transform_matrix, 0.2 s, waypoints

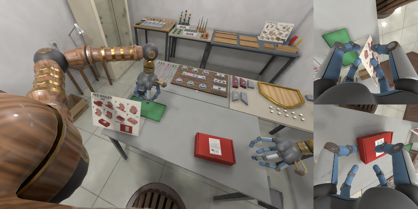R 537 -438 202, -8 54 -84, 71 62 33, 80, tips 0 -50 179, 50 0 179, 0 50 179, -50 0 179. L 576 277 367, -21 4 -98, -85 -51 16, 50, tips 0 34 179, 35 0 179, 0 -35 179, -35 0 179. Base. Camera 108 26 932, 60 23 -77, 36 -93 0
right matrix: -0.701 0.708 -0.083 0.537 0.568 0.625 0.536 -0.438 0.431 0.329 -0.840 0.202; gripper: 0.080; thumb: 0.000 -0.050 0.179; index: 0.050 0.000 0.179; middle: 0.000 0.050 0.179; ring: -0.050 0.000 0.179
left matrix: 0.488 -0.848 -0.208 0.576 -0.862 -0.506 0.040 0.277 -0.139 0.160 -0.977 0.367; gripper: 0.050; thumb: 0.000 0.034 0.179; index: 0.035 0.000 0.179; middle: 0.000 -0.035 0.179; ring: -0.035 0.000 0.179
base: 0.000 0.000 0.000

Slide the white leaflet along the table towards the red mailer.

right matrix: -0.699 0.711 -0.080 0.537 0.575 0.625 0.527 -0.458 0.425 0.322 -0.846 0.208
left matrix: 0.584 -0.756 -0.296 0.591 -0.796 -0.604 -0.027 0.321 -0.159 0.251 -0.955 0.359; thumb: 0.000 0.035 0.179; index: 0.035 0.000 0.178
